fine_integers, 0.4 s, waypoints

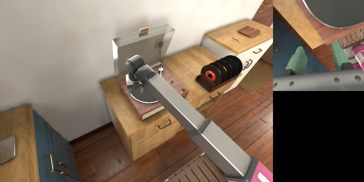R 846 254 227, 0 0 -100, -37 -93 0, 56. Camera 401 499 828, 56 -31 -77, -49 -87 0
84640,25433,22661,-30839,5879,34,5599

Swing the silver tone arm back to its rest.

84225,9352,20349,-29896,9836,123,5599
